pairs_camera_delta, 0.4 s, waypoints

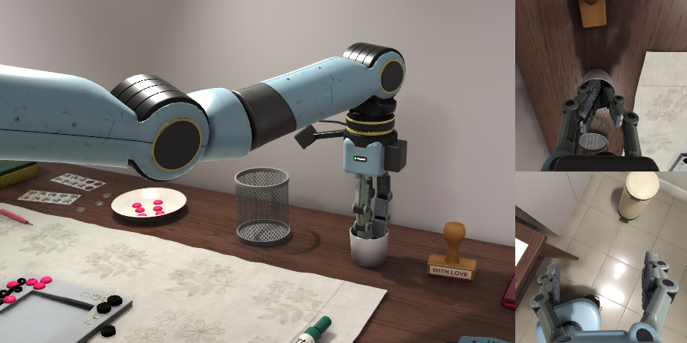R 168 287 165, 57 78 25, -2 32 -95, 104. L 153 86 1041, 3 94 35, -48 32 -82, 4. Camera 1248, -3 -94 -35

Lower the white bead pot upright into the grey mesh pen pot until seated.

R: position x=+0 y=+0 z=+0 | L: position x=-2 y=-16 z=-5 rotation rx=+0.3 ry=+0.3 rz=-0.9 grip=+2
